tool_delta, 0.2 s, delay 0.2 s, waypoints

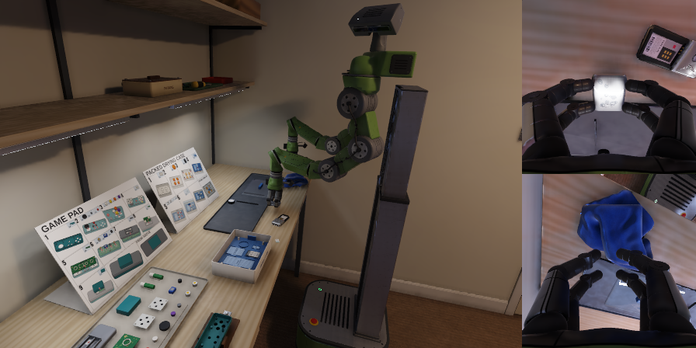R 206 616 1806, 0 100 0, 11 0 -99, 21, tips 18 -18 147, 18 18 147, -18 18 147, -18 -18 147. L 92 694 1409, 0 100 0, -25 0 -97, 39, tips 18 28 131, 18 -27 130, -18 -27 130, -18 27 130. Base. Camera 730, 1 35 94, 100 -3 0

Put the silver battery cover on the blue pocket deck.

R500500500500500501501t500500500i500500500m500500500r500500500 L486550495499500499485t500492497i500512495m500512495r500488495 B500500500
